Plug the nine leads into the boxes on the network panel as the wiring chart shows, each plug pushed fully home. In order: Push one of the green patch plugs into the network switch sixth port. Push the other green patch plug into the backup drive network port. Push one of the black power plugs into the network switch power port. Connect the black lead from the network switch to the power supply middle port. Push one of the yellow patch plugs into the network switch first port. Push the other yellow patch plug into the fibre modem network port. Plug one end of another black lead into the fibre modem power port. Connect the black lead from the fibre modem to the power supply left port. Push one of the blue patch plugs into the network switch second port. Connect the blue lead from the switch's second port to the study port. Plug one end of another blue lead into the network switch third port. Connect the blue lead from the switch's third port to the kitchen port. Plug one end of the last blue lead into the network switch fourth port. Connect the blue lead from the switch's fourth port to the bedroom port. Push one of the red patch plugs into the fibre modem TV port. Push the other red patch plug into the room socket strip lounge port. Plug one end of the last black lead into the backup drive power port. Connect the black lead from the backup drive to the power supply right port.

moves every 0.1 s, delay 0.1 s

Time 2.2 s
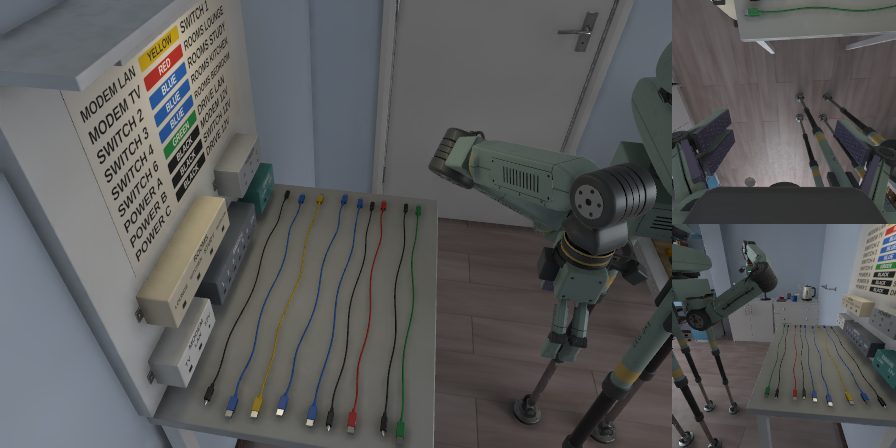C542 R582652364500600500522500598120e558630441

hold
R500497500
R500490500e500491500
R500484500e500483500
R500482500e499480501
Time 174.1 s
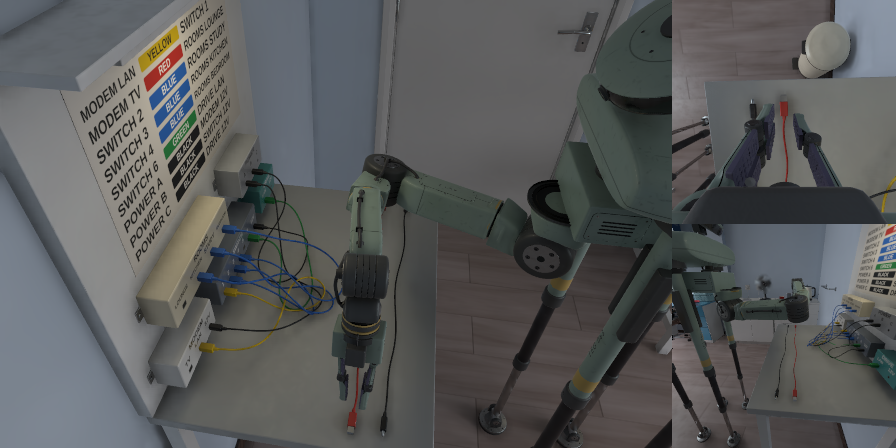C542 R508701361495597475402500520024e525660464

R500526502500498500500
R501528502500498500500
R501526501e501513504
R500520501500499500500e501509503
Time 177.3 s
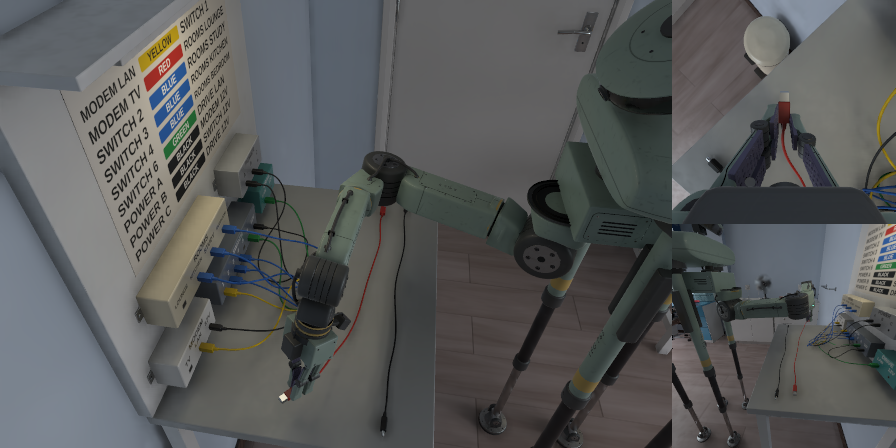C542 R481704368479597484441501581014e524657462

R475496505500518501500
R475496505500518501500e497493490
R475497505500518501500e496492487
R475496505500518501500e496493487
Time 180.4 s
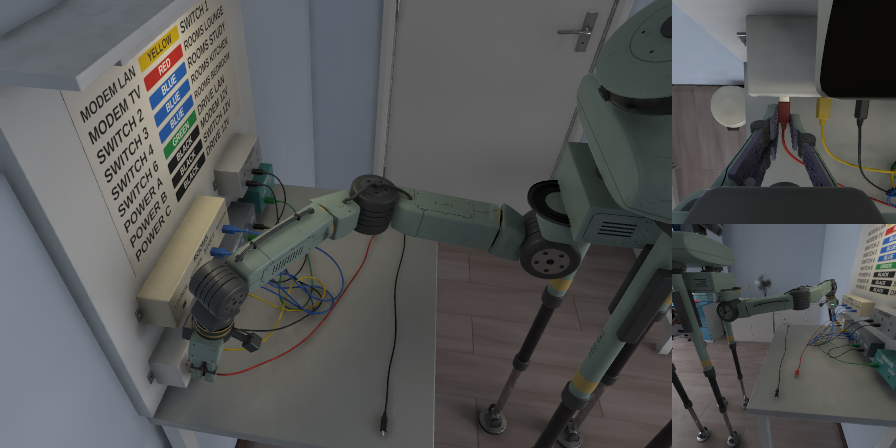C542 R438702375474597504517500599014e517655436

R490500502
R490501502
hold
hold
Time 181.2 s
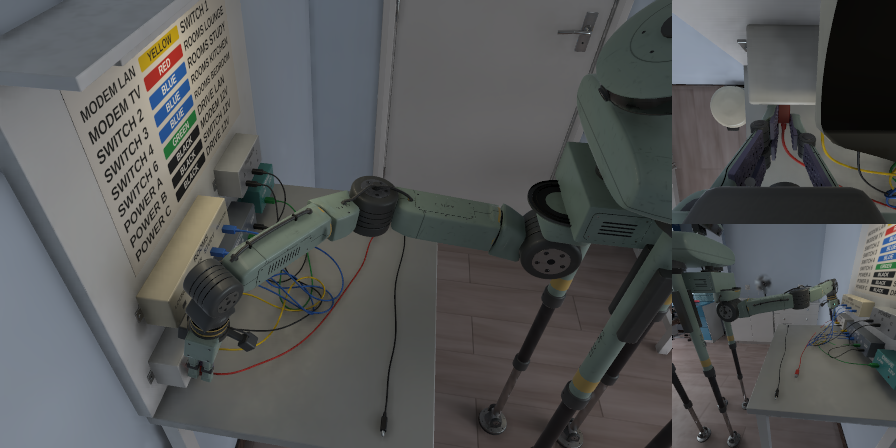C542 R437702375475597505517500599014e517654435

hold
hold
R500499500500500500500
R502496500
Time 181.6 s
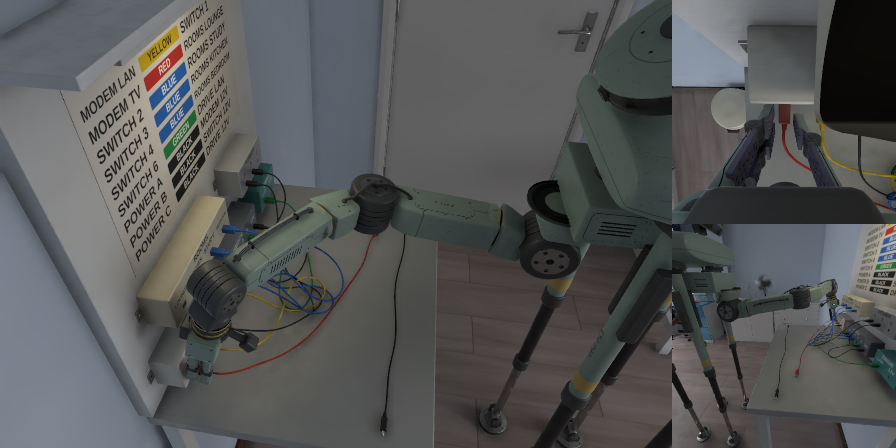C542 R437702375473596505517500599024e517654436

R506492499
R514485498500501500500
R521480497500502500500
R529476498500505500500
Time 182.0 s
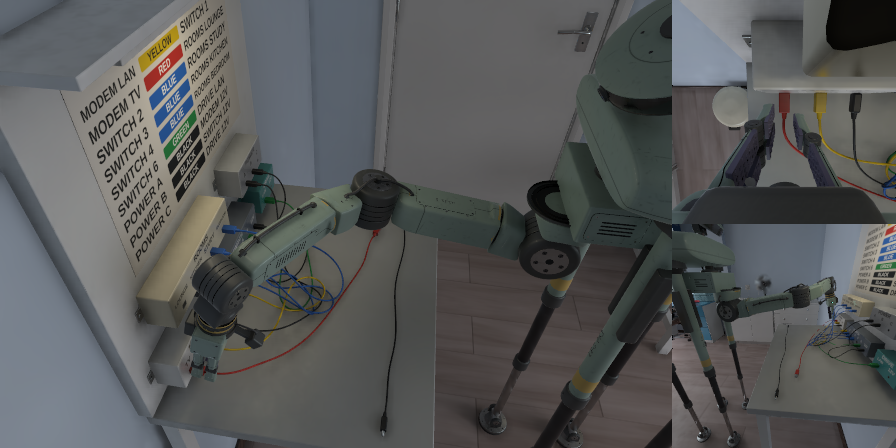C542 R441698375473596505518500598024e518652438

R533474500500508499500e507482513
R531468509500511499500e508478513
R525462517500513499500e510477514
R520457522500514499500e511477513
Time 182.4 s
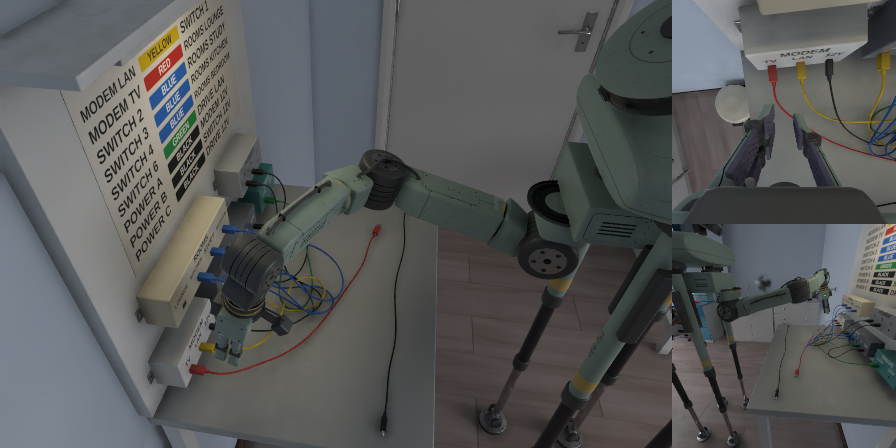C542 R454685377474596508530500595024e521644444

R517455525500515499500e512476511
R518457528500515499500e513476512
R519464530500515499500e514479515
R521476535500515499500e515485523
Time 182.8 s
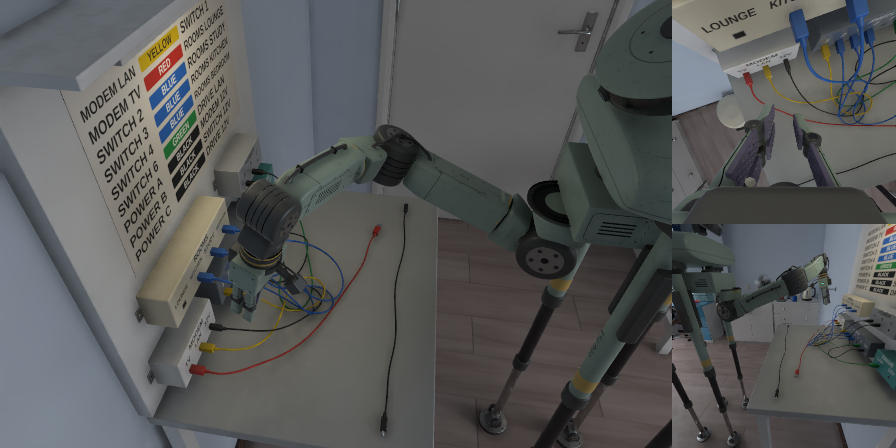C542 R462666388476596513550501587024e526634450

R524487541500515499500e518491532
R527497545500515499500e520495536
R529503547501515499500
R529507547501516499500
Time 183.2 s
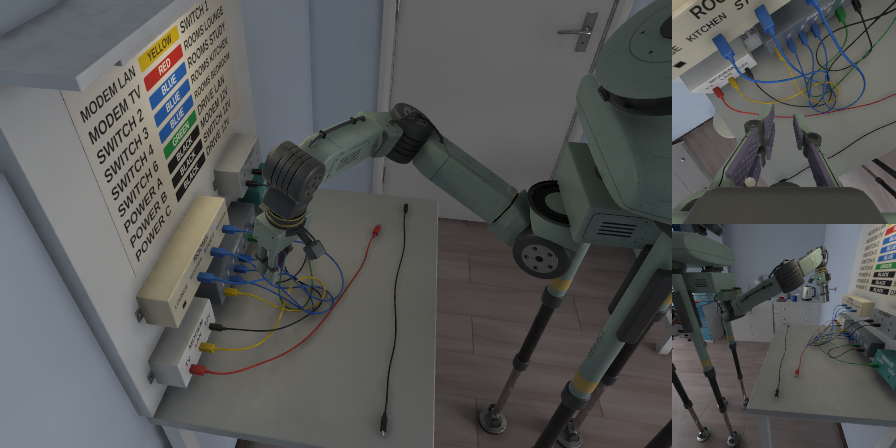C542 R473662405479596518568501573024e534630463

R528509546500515499500
R528512546500515499500e528505537
R528514546500515499500e530505535
R528516546500516499500e531508534
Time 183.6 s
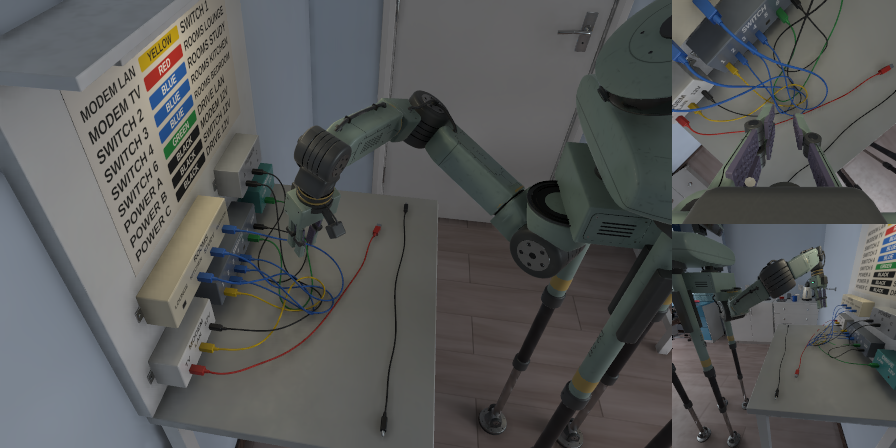C542 R486666425484596522582501557024e545632480

R527518545499516499500e532510532
R527520545500515498500e536507530
R527519544500515499500e542497525
R527519544500515499500e544496522
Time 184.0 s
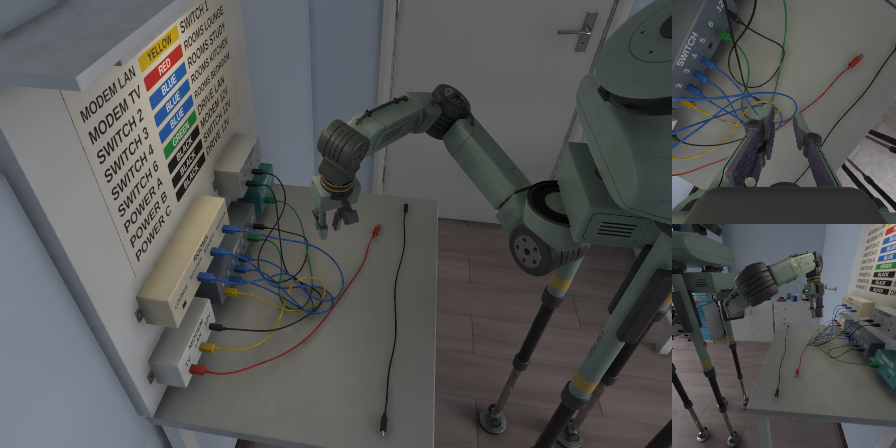C542 R497674444490596525593501537024e560635494

R527518544500515499500e542503521
R526518543500515499500e539510520
R527520545500515499500e541512519
R527519544500514500500e540512515
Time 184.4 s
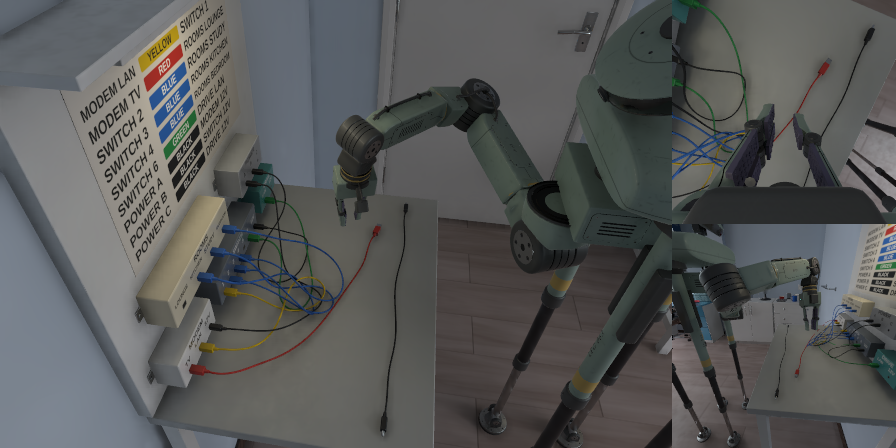C542 R509682463496596526599500515024e579636503

R527519543500515500500e541510512
R525521542500515500500e542497505
R523522537500514499500e537495502
R517523527500511499500e524503503
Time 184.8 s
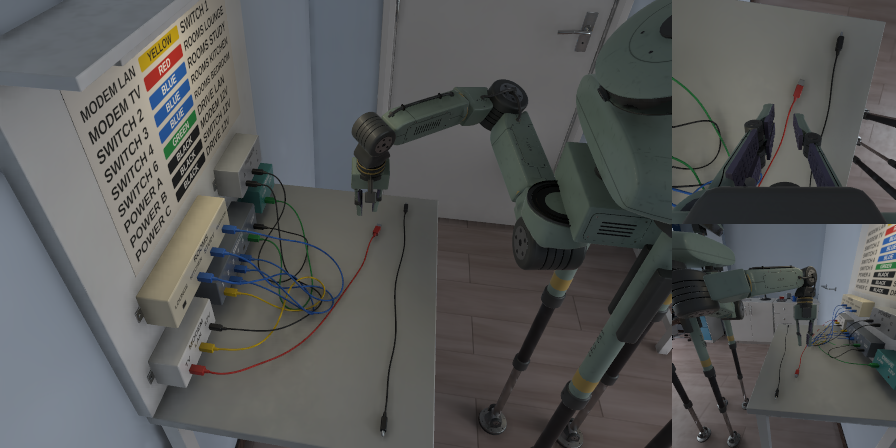C542 R521691482502597526600500493024e597639508

R510523516500507500500
R504516508501504500500
R501508502
hold
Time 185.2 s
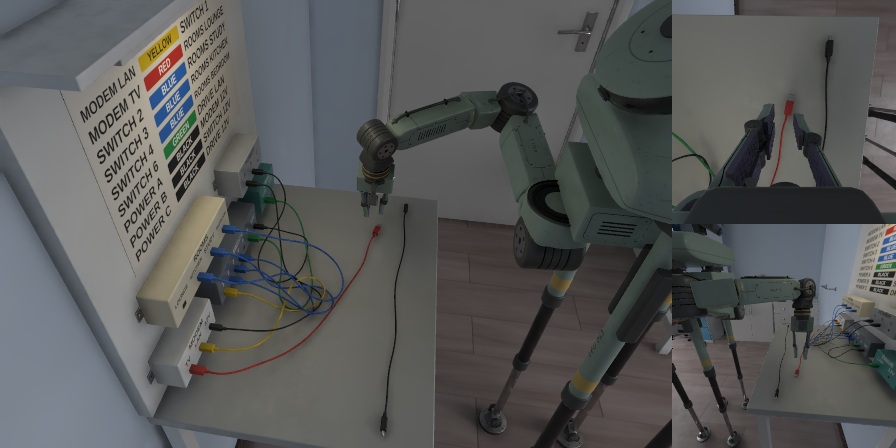C542 R525699488504596526599500483024e604641510

hold
hold
R500505499500503500500
R501511499500505500500
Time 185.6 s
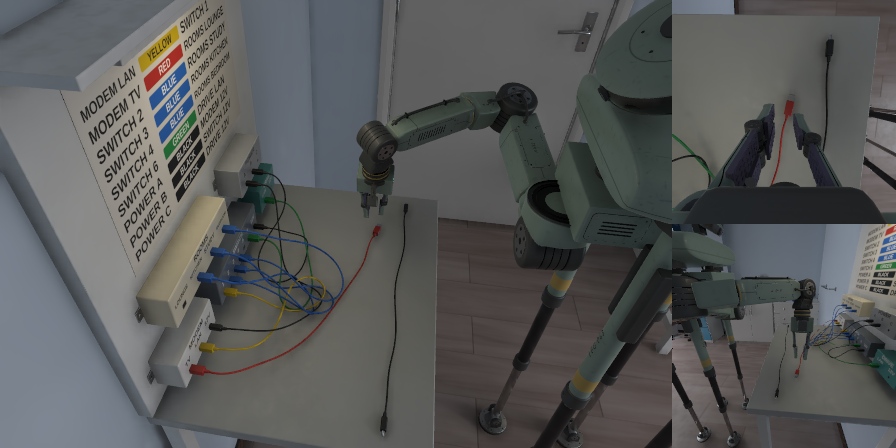C542 R525700488504596526599500483024e604642510

R502519499499509500500
R503524499499512500500
R502526499500511500500
R502526498500509500500e496508502
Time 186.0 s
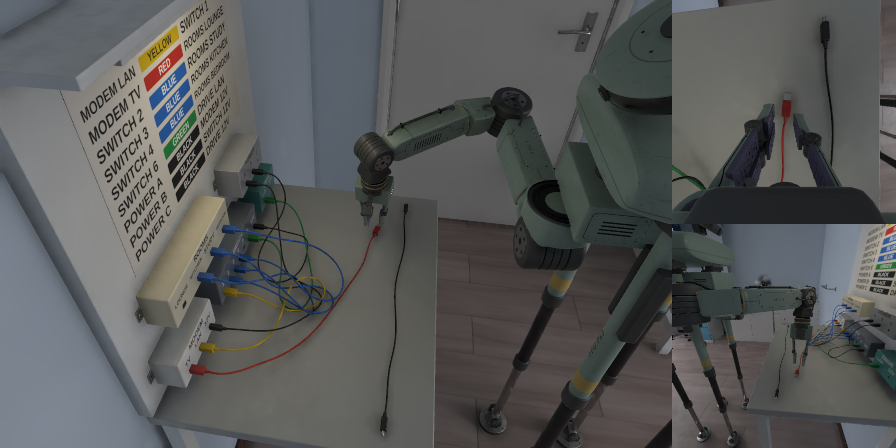C542 R526709488508597524595500469024e603645511

R501521499
R501516500500502500500
R500510500
R500506500
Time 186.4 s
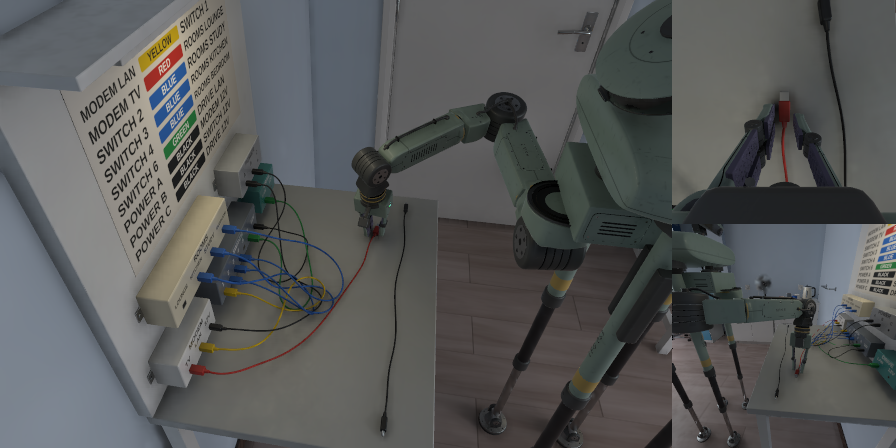C542 R526717487510597524593499462024e601648511

hold
hold
hold
R500501500500500500476
hold
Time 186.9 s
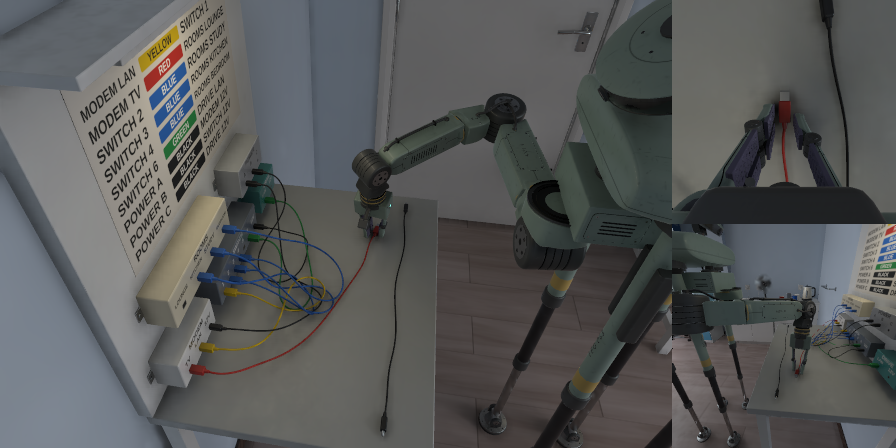C542 R526718487510597524593500462024e601649512

hold
hold
hold
hold
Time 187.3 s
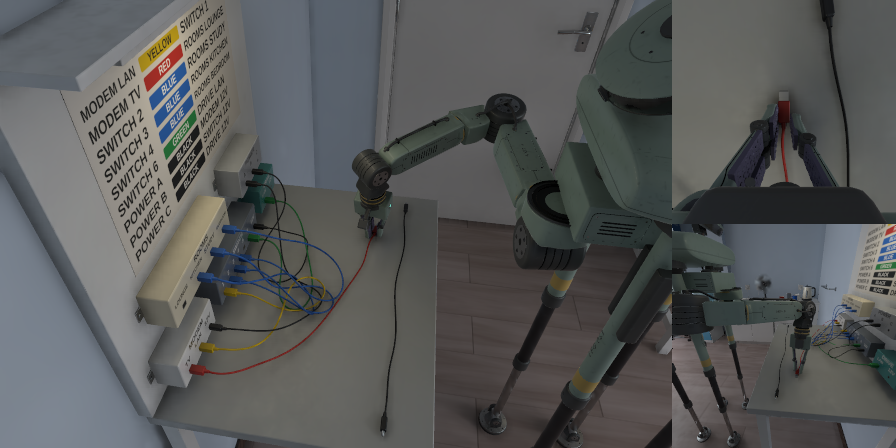C542 R526718487510597524593500462015e601649512

hold
hold
hold
hold
R501495500
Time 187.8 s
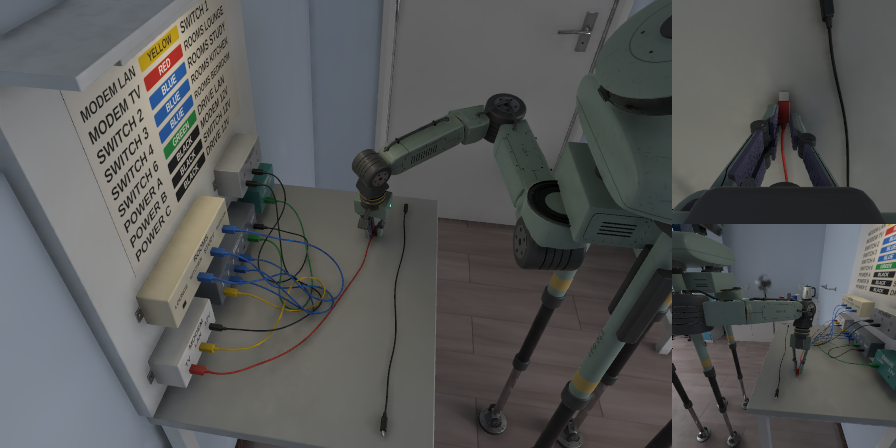C542 R526718487510597524593500462014e601649512

R500488499500499500500
R500476499500497500500
R499465498500494500500e503482495
R494461492500491500500e497479494
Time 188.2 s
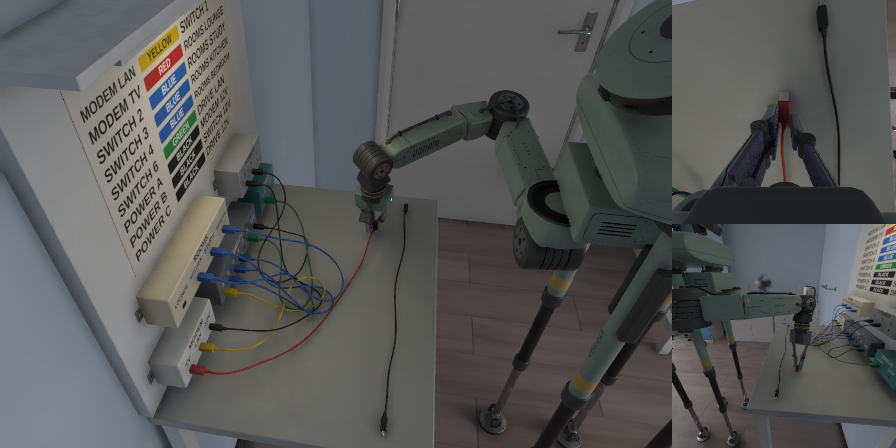C542 R526710487509597524594500465014e602647511

R488462483500487500500
R481468472500484499500
R477474464501483499500
R474476460501482500500e463487489
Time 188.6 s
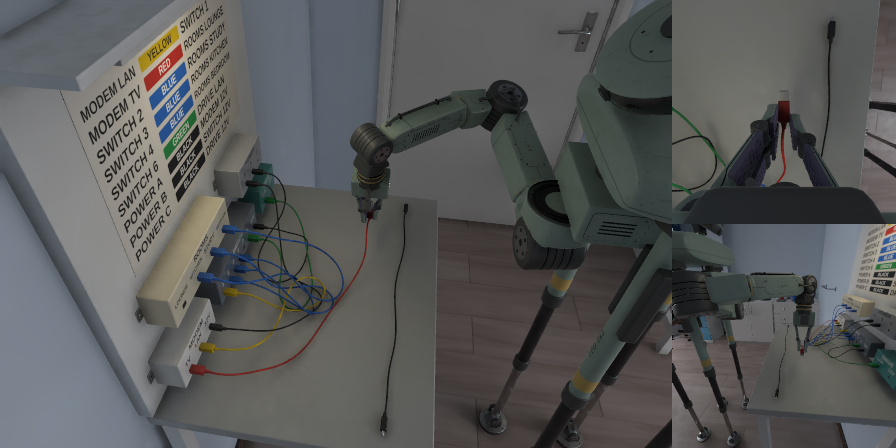C542 R520695478504597526599500485014e597639509

R473477459500481500500e464486487
R473478460499481500500
R473478460499481500500
R472477460500481501500
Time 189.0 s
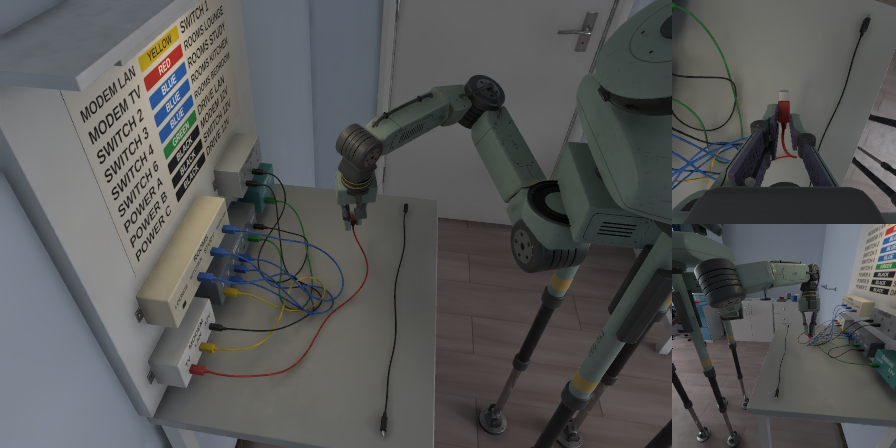C542 R508685460497597526599499513014e581634503

R473477460500482501500e466489480
R473477459500481501500e467489478
R473477459500481500500e467491476
R472478460500481500500e468493475
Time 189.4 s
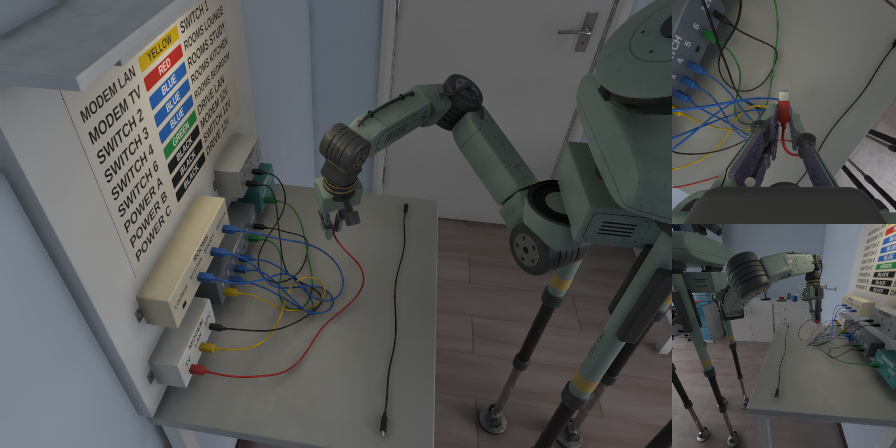C542 R496675443490596524591499540014e566630495

R472479460500482501500e470493474
R473482460500482501500e472494473
R473484459500481501500
R472486459500482501500
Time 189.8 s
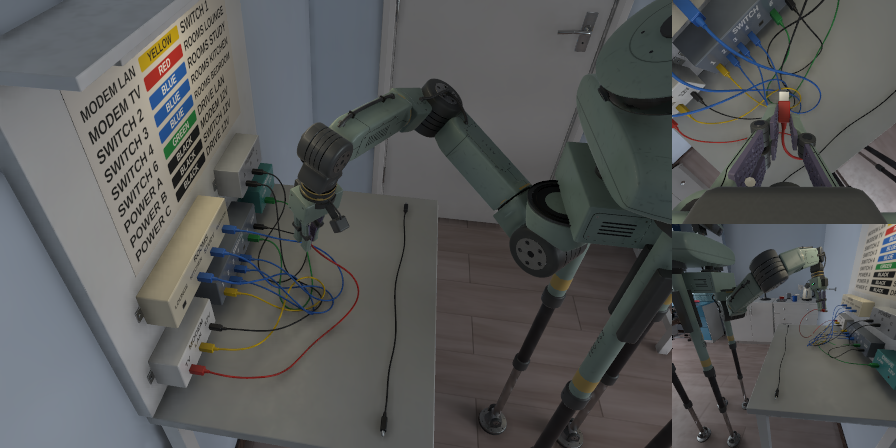C542 R484666425484596521577499564014e552626483

R471487458500482501500
R470489457500481501500e475499466
R470492456499481501500e477500465
R470494457499482501500e478502464
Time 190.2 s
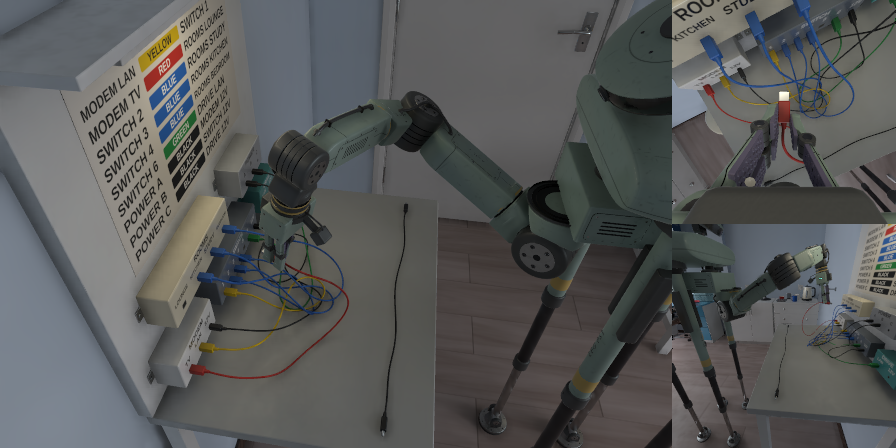C542 R471661407479596515556499583014e539626468

R470496458500482501500
R469501460500482501500
R469507465500482501500
R469515477500485501500
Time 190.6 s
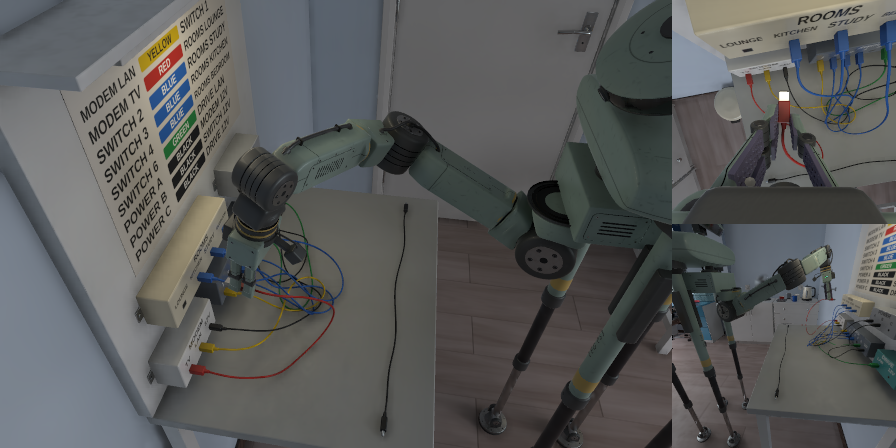C542 R458660389476597509532499595014e529628451

R471520489499489502500e490513487
R475517498499493501500e494510493
R482510502500497501500
R490504503500499501500
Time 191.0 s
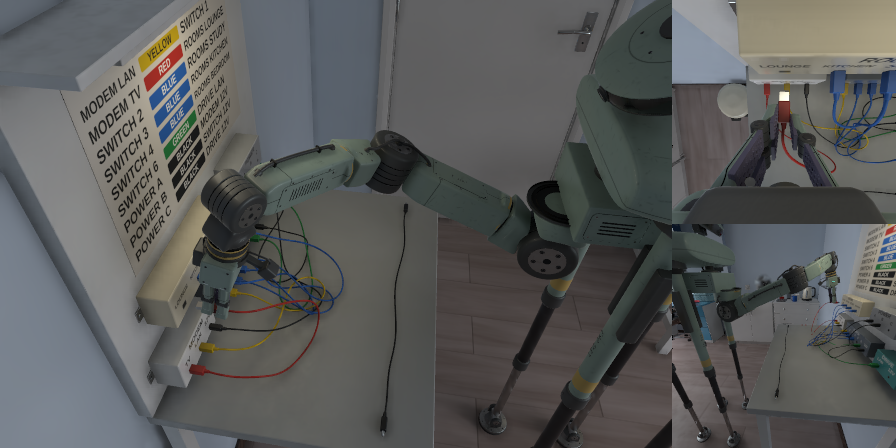C542 R447667384474597505518500598014e524633443

R495502502
hold
hold
hold
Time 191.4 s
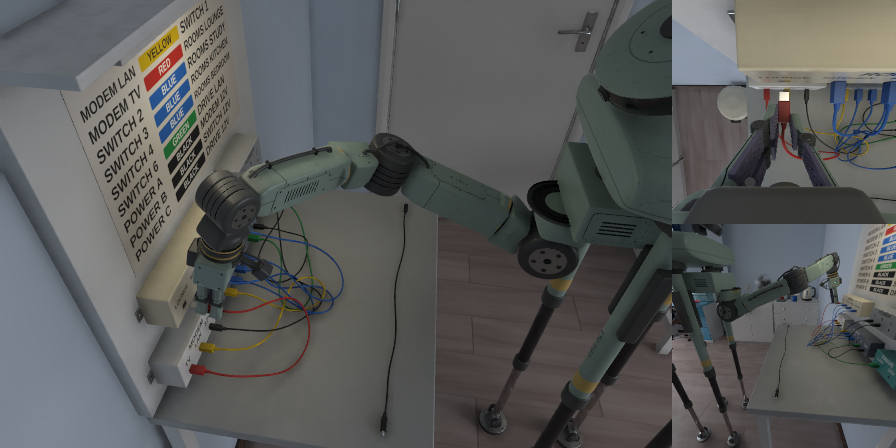C542 R445667385473596505517500599014e524634442

hold
R498500501
R497500501
R495500501
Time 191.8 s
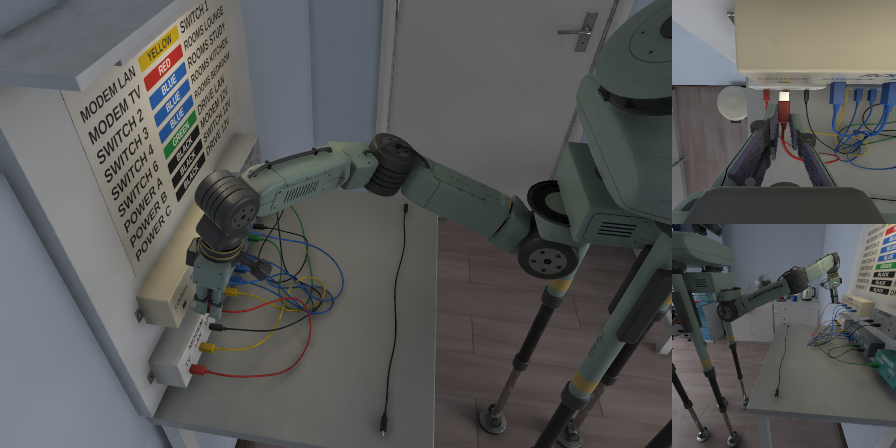C542 R445667385473596505517500599014e524634442

R494500501
R494500501
R494500501
R494500501
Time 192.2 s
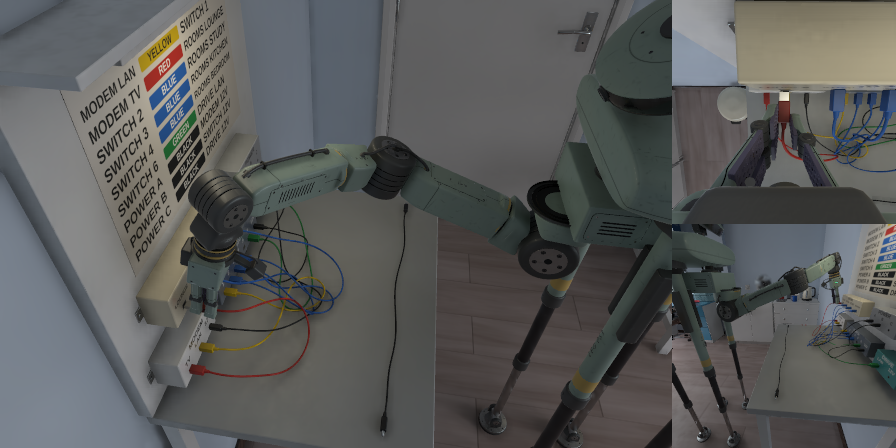C542 R442667386474596505517500599014e523635440

R495500501
R494500501
R493501501
R492501502
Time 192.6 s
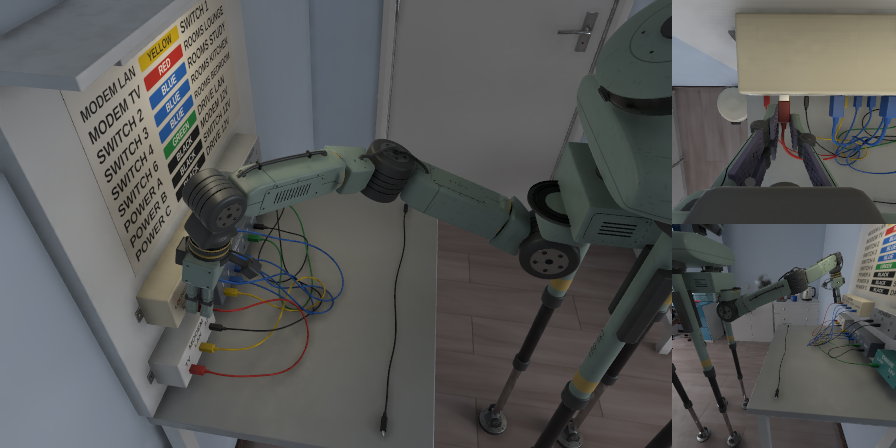C542 R440667386474597505517500599014e523635438

R491501502
R490501502
R491501502
hold
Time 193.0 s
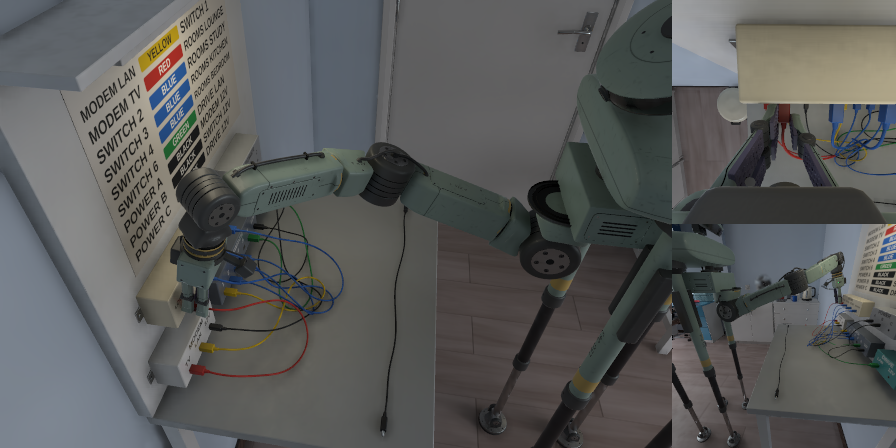C542 R439667386475597505517500599014e522636436

hold
R497501501
R499500500500500502510
R500500500
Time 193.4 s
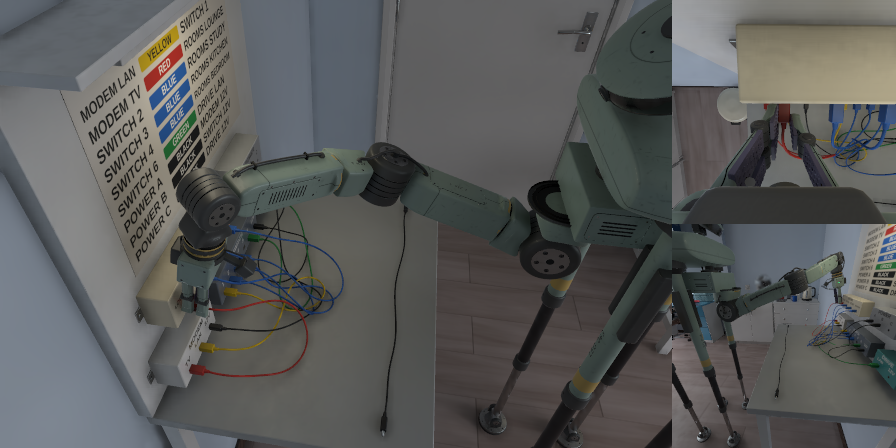C542 R439667386475597505517500599014e522636436

hold
hold
hold
R502496500
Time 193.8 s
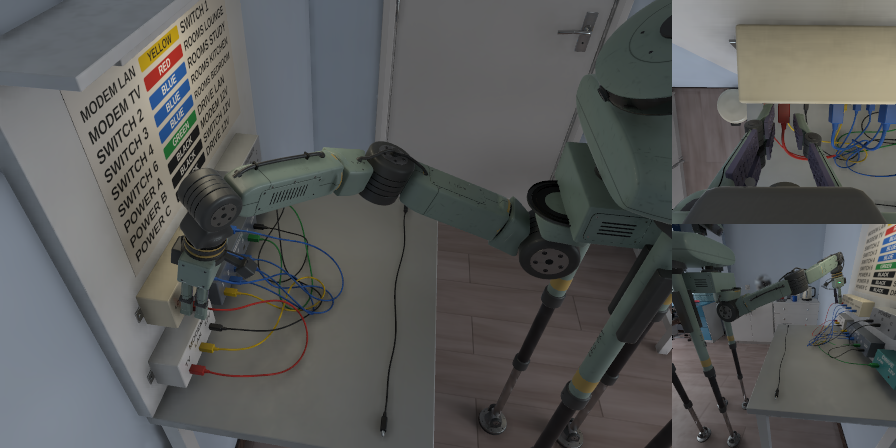C542 R439667386474596505517500599024e522636437

R506492499
R513486498500501500500e506489506
R520482497500502500500
R529481499500504500500
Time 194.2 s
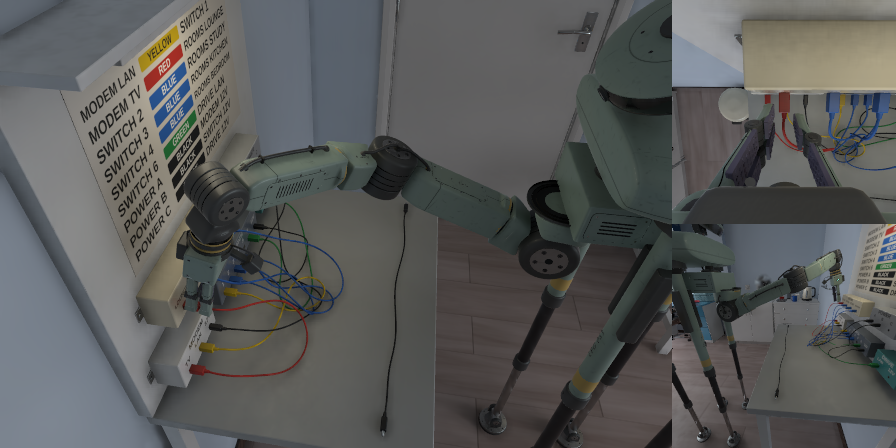C542 R443663385473596505518500598024e523633438

R535485503500507500500
R537492515500511500500e514489530
R536499527500513499500e517491536
R534505536500514499500e519495541
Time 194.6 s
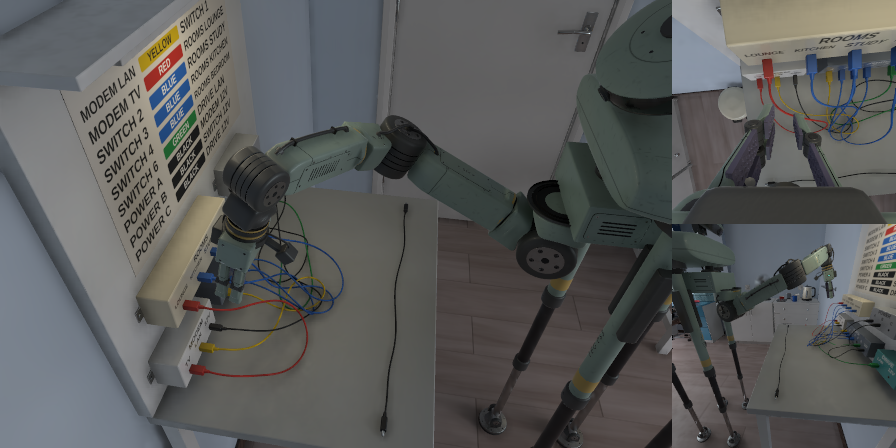C542 R458658389473596508530500595024e528628448

R532507541499515499500e521497542
R531508542499515498500e522499540
R532509543500515498500e524500538
R532510543500515499500e526500537
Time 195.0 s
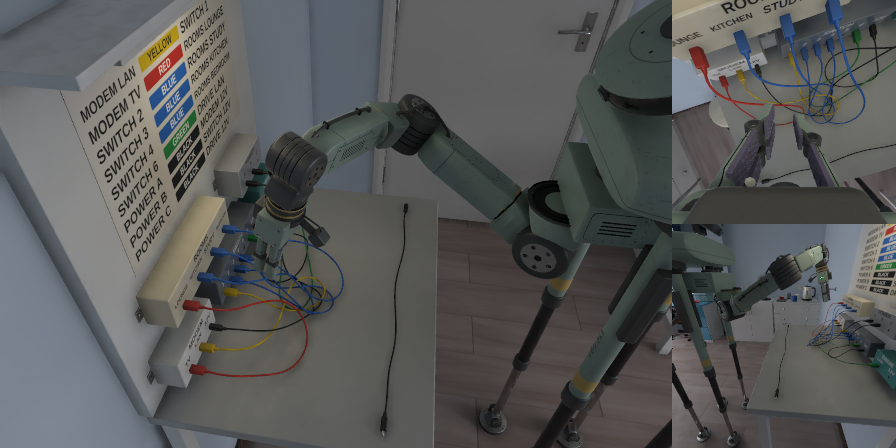C542 R472661406476596513549501587024e537626466

R531510542500515499500e527501534
R531511541500515499500e528502532
R531513542500515498500e530504531
R530513542500516499500e532505530
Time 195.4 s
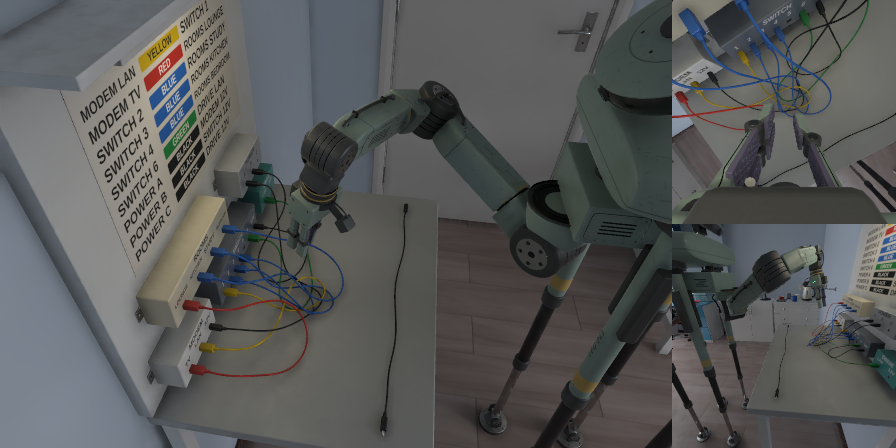C542 R486665424479596518567501574024e550627481

R530513541500516499500e533506528
R530513540500515499500e535506526
R530514542500515499500e537507525
R530513542500515499500e538508523
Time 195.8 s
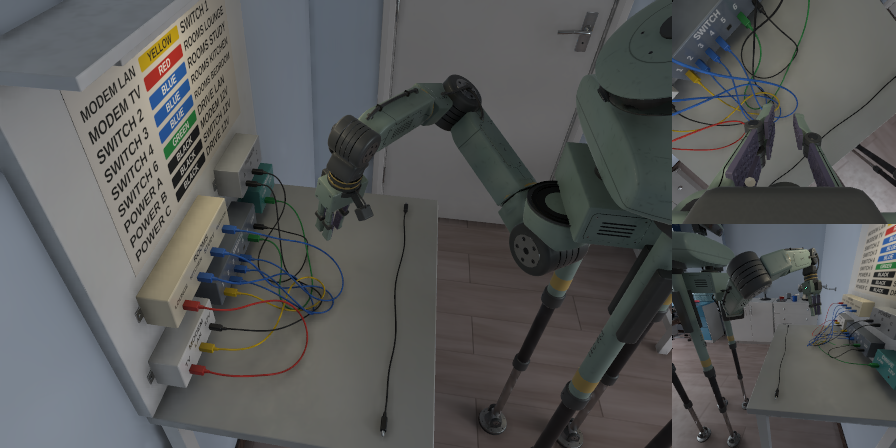C542 R499671442484596522582501557024e565629494

R531513542500515499500e540509522
R531514542500515499500e541509519
R530513541500515499500e541510516
R530513541500515499500e541511513
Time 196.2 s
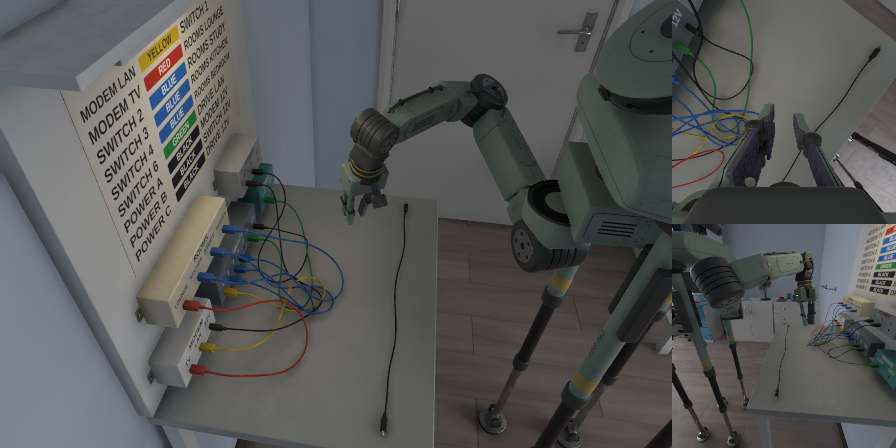C542 R512677460490596524593501537024e582633503

R530513541500515499500e543511511
R531513541500515499500e544511509
R531513541500515499500e547502503
R530513541500515500500e549494497
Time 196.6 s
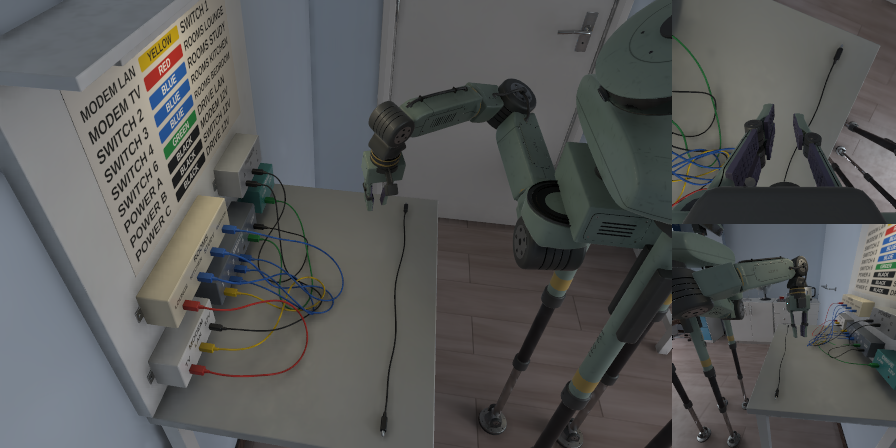C542 R526683478496597525599500515024e602639509

R530513541500515500500e545499496
R531513542500515500500e541507496
R530514540500514500500e536511496
R528516538501514499500e532510496
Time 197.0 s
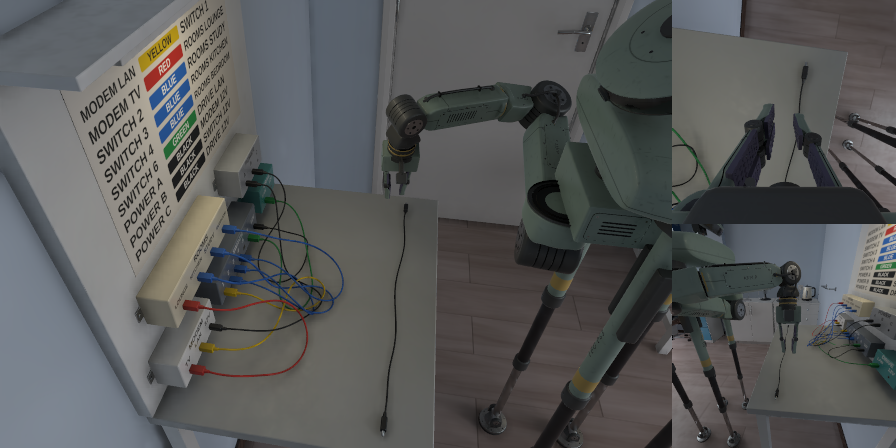C542 R539689496501597525600501493024e622639507

R526518535501514499500
R518520525500511500500
R510519514500507500500
R504514506501504500500
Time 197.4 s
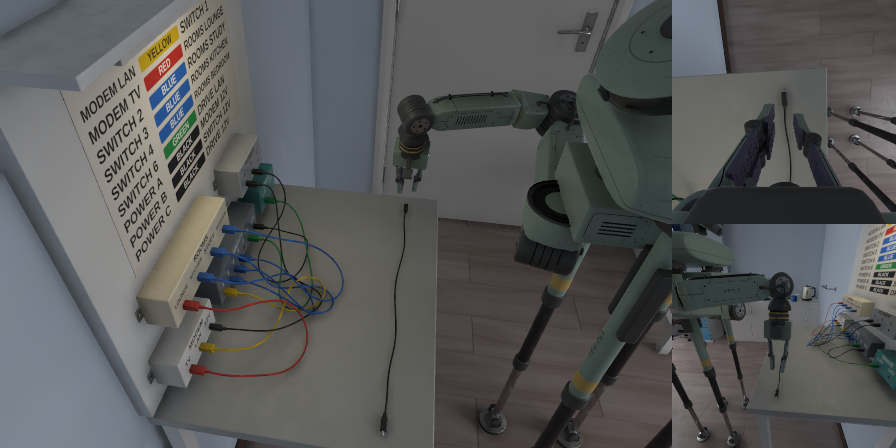C542 R549697508506597524597500475024e633645506

R501507502
R500503500
R500501500500500500500
hold
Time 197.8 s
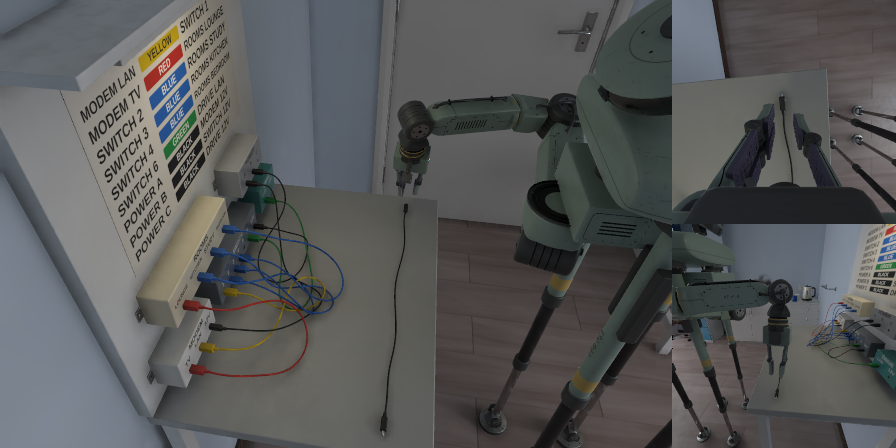C542 R549700509507597525596500473024e634647506

hold
R500504500500499500500
R500510501500498500500
R500519503500496500500
R500525504500494500500e503511501
